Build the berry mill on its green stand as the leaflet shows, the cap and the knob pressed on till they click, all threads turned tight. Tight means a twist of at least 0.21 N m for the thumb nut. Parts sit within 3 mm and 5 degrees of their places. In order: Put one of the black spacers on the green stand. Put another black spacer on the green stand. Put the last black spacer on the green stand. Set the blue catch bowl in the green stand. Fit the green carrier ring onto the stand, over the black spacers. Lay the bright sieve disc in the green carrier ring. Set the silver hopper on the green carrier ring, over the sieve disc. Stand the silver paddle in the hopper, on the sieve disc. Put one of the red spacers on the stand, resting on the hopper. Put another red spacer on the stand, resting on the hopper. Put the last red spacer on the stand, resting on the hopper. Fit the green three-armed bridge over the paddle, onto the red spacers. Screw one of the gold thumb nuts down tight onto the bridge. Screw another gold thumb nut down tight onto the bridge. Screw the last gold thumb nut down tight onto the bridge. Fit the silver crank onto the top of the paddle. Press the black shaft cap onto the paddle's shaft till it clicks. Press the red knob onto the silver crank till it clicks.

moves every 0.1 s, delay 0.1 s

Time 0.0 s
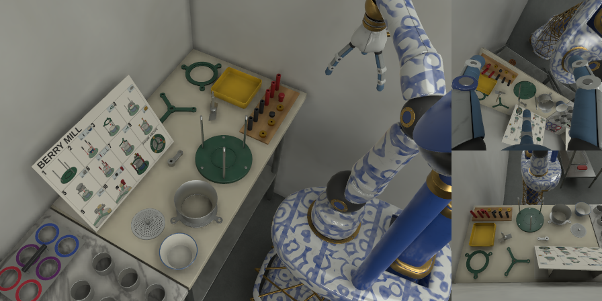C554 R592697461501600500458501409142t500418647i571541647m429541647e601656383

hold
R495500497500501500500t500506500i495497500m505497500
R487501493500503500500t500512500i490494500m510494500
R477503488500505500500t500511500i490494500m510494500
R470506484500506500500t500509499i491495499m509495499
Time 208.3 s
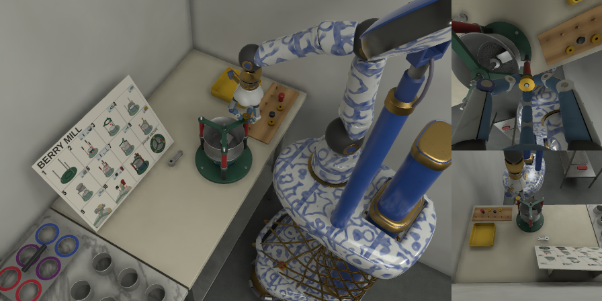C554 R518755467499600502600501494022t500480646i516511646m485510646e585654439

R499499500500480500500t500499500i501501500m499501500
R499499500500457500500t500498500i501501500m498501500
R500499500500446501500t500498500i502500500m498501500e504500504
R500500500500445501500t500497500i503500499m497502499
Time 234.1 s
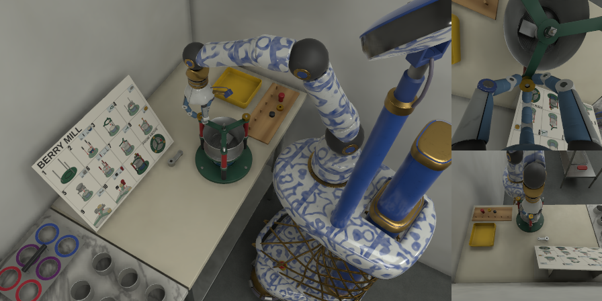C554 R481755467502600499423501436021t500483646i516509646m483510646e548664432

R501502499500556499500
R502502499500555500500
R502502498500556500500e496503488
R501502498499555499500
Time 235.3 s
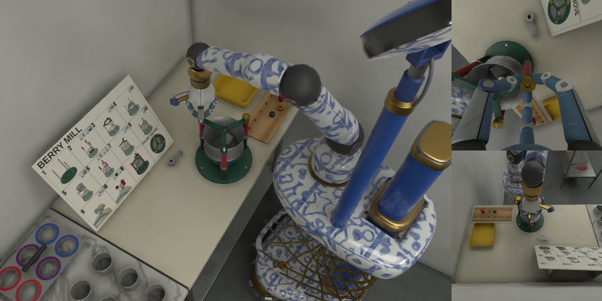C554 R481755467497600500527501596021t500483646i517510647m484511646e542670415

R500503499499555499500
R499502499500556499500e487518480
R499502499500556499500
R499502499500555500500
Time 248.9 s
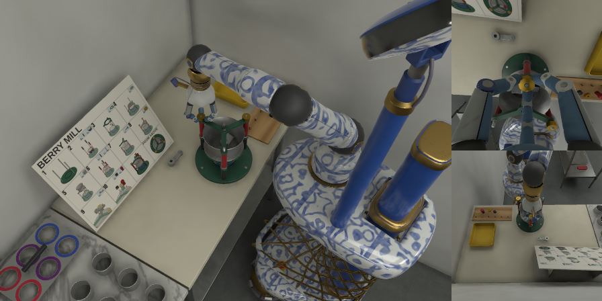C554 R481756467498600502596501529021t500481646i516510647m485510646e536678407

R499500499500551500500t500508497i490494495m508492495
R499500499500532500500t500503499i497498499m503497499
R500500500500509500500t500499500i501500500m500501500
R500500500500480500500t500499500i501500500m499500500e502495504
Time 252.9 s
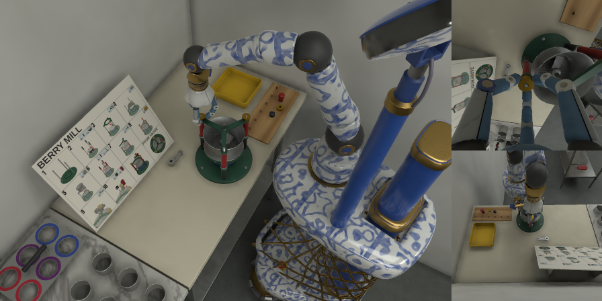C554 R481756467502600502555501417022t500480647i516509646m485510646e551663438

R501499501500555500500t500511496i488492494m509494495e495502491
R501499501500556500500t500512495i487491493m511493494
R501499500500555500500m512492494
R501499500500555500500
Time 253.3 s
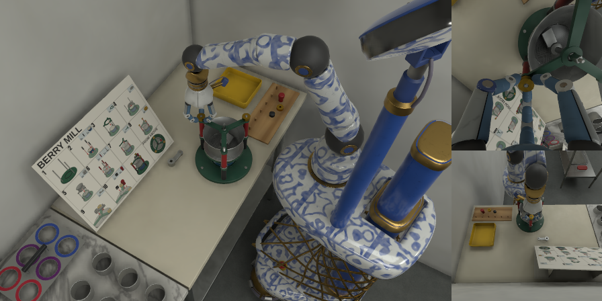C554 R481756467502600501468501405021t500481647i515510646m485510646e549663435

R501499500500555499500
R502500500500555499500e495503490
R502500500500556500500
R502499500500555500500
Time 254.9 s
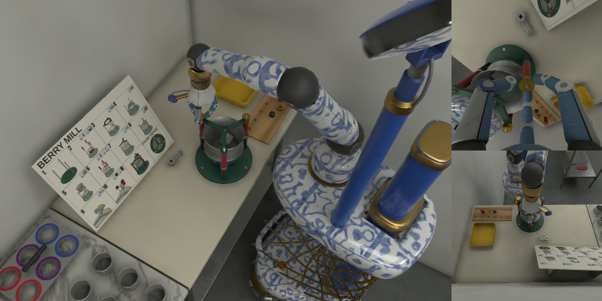C554 R481756467498600500535501594021t500481647i516510647m485510646e541671415

R500500498500555500500e490515480
R499500498499555500500i486491492m508486493
R499500499499555500500
R499500499500555500500e487520482
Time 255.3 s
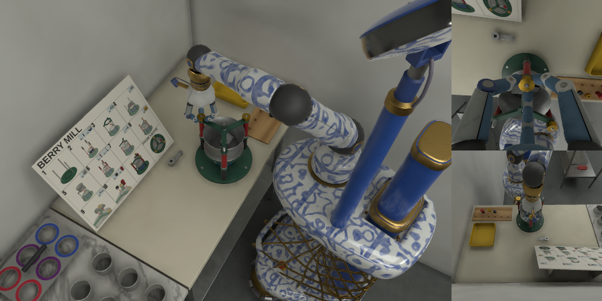C554 R481756467498600502592501539021t500481647i516510646m486510646e537677407

R499499499500551500500t500508497i489493495m507492496
R499499499500533500500t500503499i496497499m503497499
R499500499500509500500t500499500i501500500m500501500
R499500499500480500500i501500500m499501500
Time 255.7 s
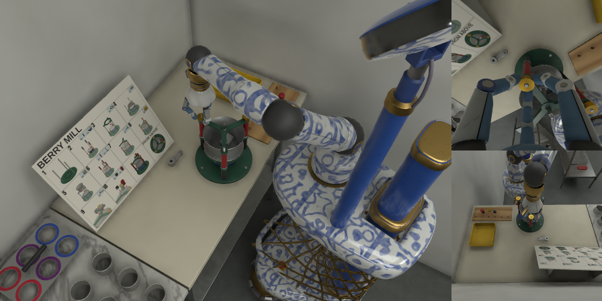C554 R481756467499600503600502492023t500480647i517511647m486511646e533682403

R500500500500457500500t500498499i501501499m498501499
R500500500500446500500t500498500i501500499m497501500e510483515
R500500500500444500500t500495500i504501499m495502500
R501500500500445500500i505501500m494502501
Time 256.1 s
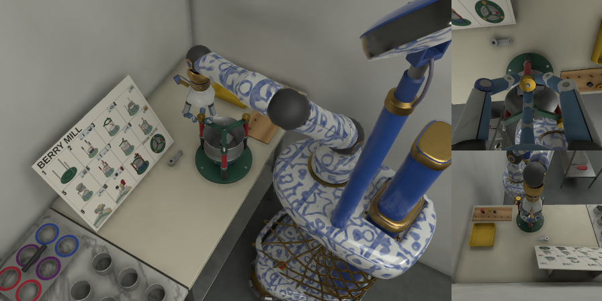C554 R481756467498600501581501559029t500477647i519513647m482512646e538676409

R501500501500445500500m494502501
R501500501500445500500i501500500m494502501e509487517
R500500500500445501500m495502501
R500500500500445501500m498501501
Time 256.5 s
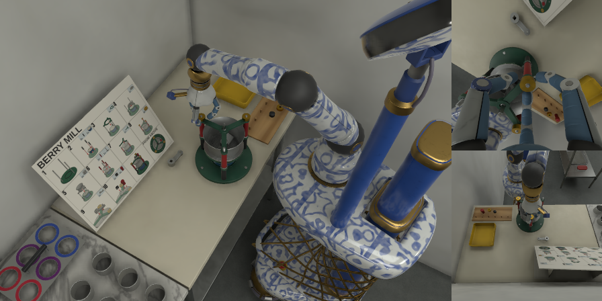C554 R481756467498600499512501599037t500474647i523513647m476514646e542670417

R500499500500445500500m501499500
R500499500500446500500m502499500e505495514
R500499500500445500500m502499500
R501500500500444500500
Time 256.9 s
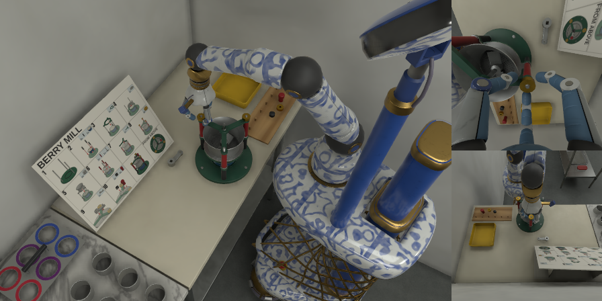C554 R481756467500600498436501577036t500474647i522513647m477513647e545667423

R500500501500445500500
R500500501500446500500e503497511
R500500500500445501500
R500500500500444501500
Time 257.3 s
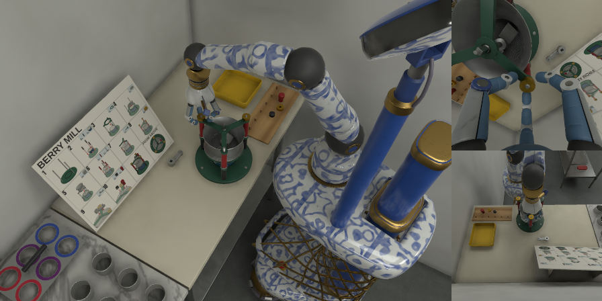C554 R481756467501600498400501506036t500474647i522513647m477513647e547665429

R500499501500445500500
R500499500500445500500e501499506
R500500500500445500500
R500500500500445500500
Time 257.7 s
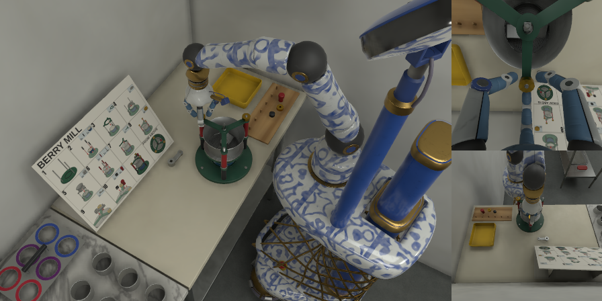C554 R481756467503600499435501424036t500474647i522513647m477513647e548664432

R500500500500445500500
R500500500500445500500
R500500500501445500500t500503500i498498500m503499500
R500499500501445500500t500505500i496497500m505497500
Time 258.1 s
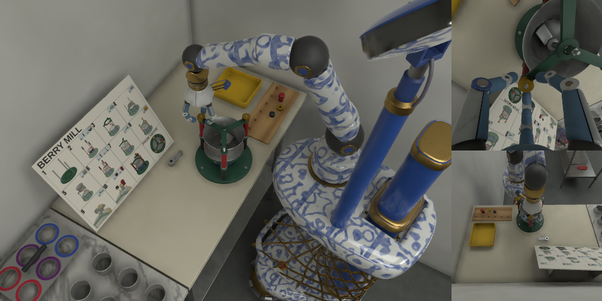C554 R481756467503600501501501400035t500475647i522513646m478513647e550663436

R500499500500445500500t500505500e504498504
R500500500500445500500t500505500i496498500m505497500
R500500499500449500500t500506500i496498500m505497500
R500500500500468500500t500501500i496498500m501500500
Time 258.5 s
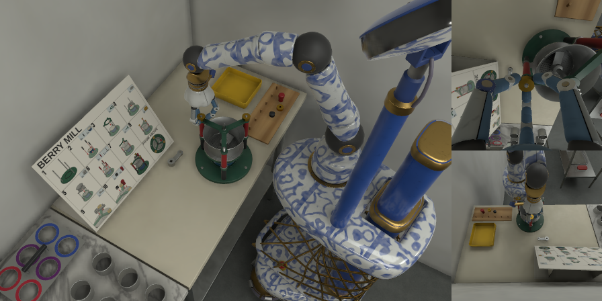C554 R481756467501600503576501435024t500480648i517511647m483509647e552662439

R500500500t500503498i498498498m503498498
Rt500507496i493495496m509495495
Rt500511495i489492494m514493493
R500499500500503500500i490492495m512494494
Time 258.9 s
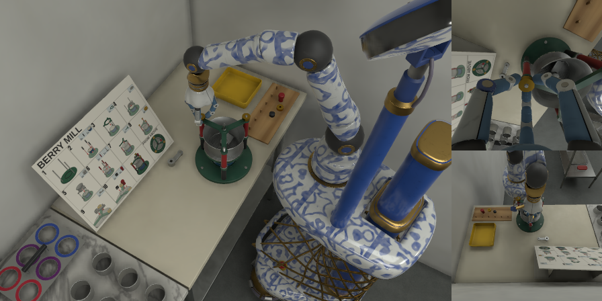C554 R481756467501600503578501438022t500481646i516510646m484509646e552662439

R500499500500522500500t500511495i488491493m513492493
R500499500500543500500t500512495i487491493m514492493
R501499500500554500500t500513494i485491492m514490492e496502492
R501499500500555500500t500514494i483491491m515489491
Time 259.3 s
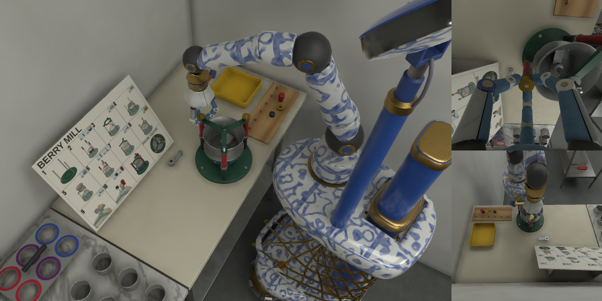C554 R481756467502600502528501404021t500481646i516509646m485510646e551663437

R501499500500555500500t500516493i482490490m517488490
R501499500500555500500
R501499500500555500500m517488489e496502491
R501499500500555500500m517487489
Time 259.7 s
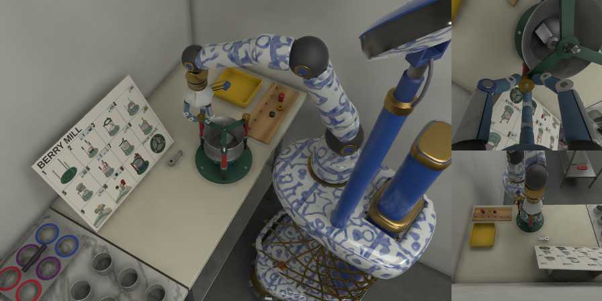C554 R481756467503600501458502409021t500481647i516509646m485510646e549664434

R501499500500555500500
R502499500499555500500
R502499500499555500500e497502490
R502499499500555500500
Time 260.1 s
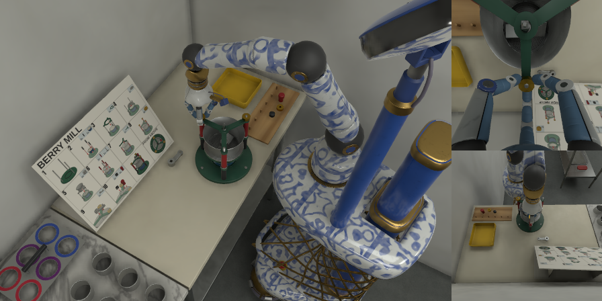C554 R481756467502600498405501468021t500482646i515510646m484510646e547665431

R502500499500555500500
R502500499499555500500
R501500495499556500500i479488488m511485491e496504487
R500500492499556500500i476488488m512489492e496504484
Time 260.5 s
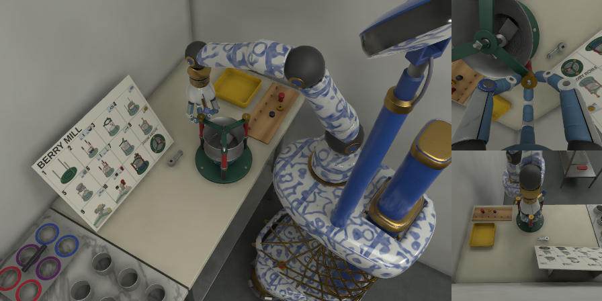C554 R483756470500600499417501556018t500483646i523514648m493501641e546666427

R497500489499556500500e496505484
R495500489499556500500e495505484
R495500494500556500500e494507483
R494500496500555501500e494508483
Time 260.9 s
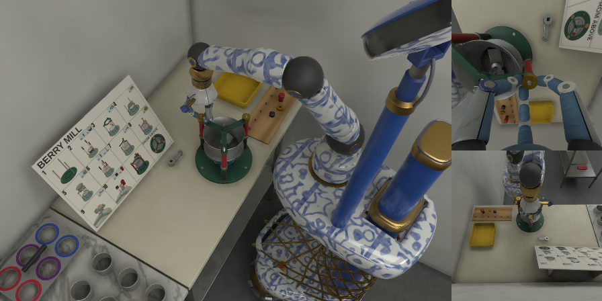C554 R483756468499600499474501597017t500485646i516517647m489500643e544668420

R494500497500555501500e493510482
R494500498500556501500e490511481
R493500499500556500500e489513481
R493500501500556500500e488515481
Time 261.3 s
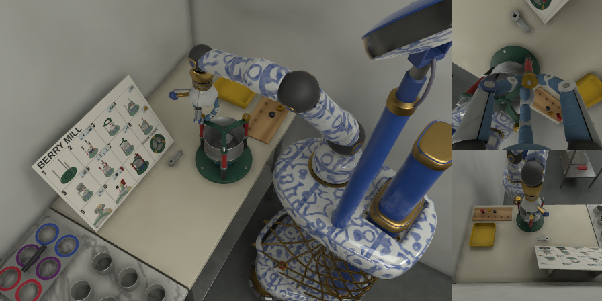C554 R482756466498600500560501580019t500484646i519513648m488506644e540672412

R495501502500555500500e488517481
R497501502501556500500i477490488m514490491e487518482
R497501503501556500500t500513493i474494488m513485490
R499501503500552500500i472499488m510481490
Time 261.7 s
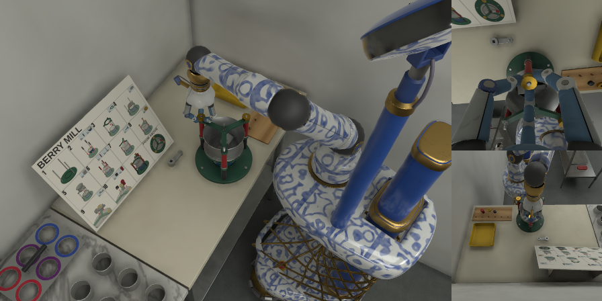C554 R481756466499600502598501520021t500483646i521506647m490514645e535679405

R500501501500533500500i474501489m509477490
R499501501500513500500t500512495i484496493m509483492
Rt500505498i495499498m502495498
Rt500501500i501499500m499501500
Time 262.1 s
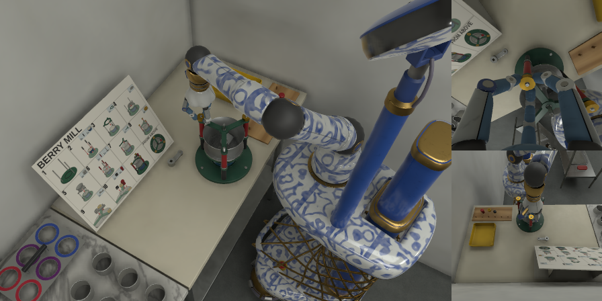C554 R481756467499600502600501491022t500481647i519508647m491514644e534682403

Rt500499499i501500500m498501500
R500501502t500498500i501500500m497500501
Rt500498500i502501500
Rt500495500i504503500m494501501
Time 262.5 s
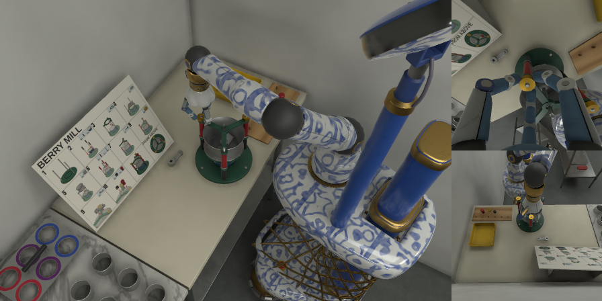C554 R481756467499600502600501491027t500479647i521509647m489516645e533682404

Rt500495500i502503500m491500501
Rm490500501
Rt500499500i499502499m490499501
Rm491498501
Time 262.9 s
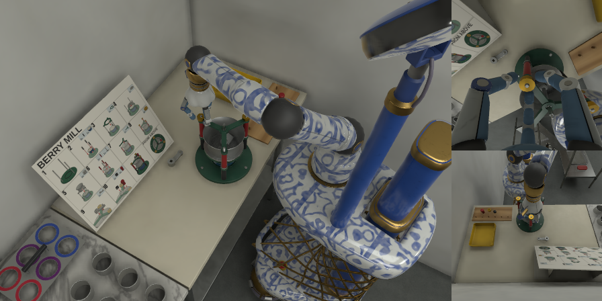C554 R481756467499600502600501491036t500474647i522512647m478515646e533682404

Rm492497501
Rm499498501
Rm503499500
hold
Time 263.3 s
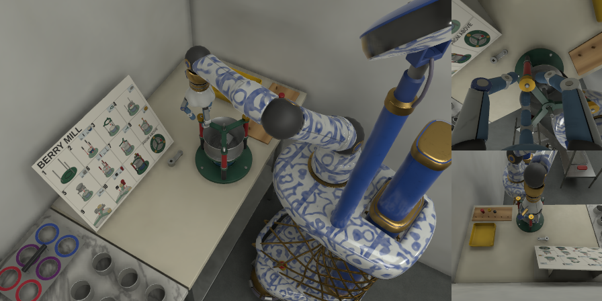C554 R481756467499600502600501491037t500474647i522513646m475513647e533682404

R501499500t500498500i502501501m501501500
R503493502500495500500i502501500e502498499
R506487504500489500500e506493502
R512486508500480500500i501501500
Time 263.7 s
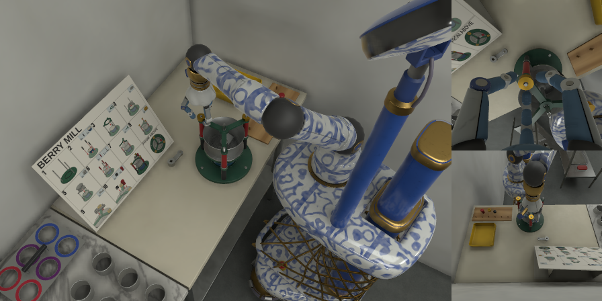C554 R482753468499600502600501499039t500472647i524513646m476514647e534681404

R517488511500472499500
R521491513501467499500
R522494515501465499500
R524497515500464499500
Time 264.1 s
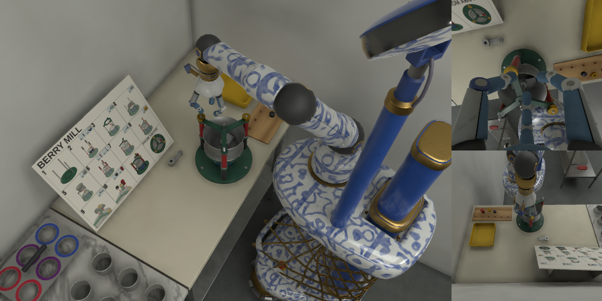C554 R491749473499600502590500544039t500472647i524514647m476514647e542672410

R524500516500463499500
R525505516501463499500
R525508517501463499500
R526512517500463499500e516488521
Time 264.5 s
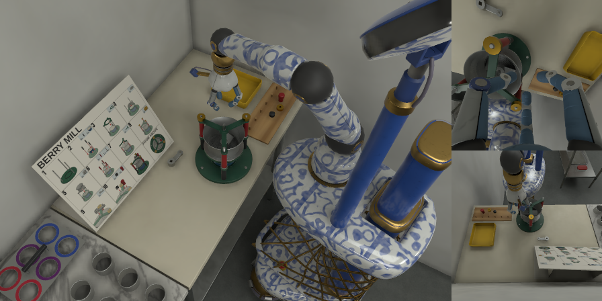C554 R501751480499600502554499584039t500472647i524514647m476514647e551664419

R527516518500464499500e515490521
R528520518501464499500e514491522
R529523518501464500500e511493522
R529526519500464500500
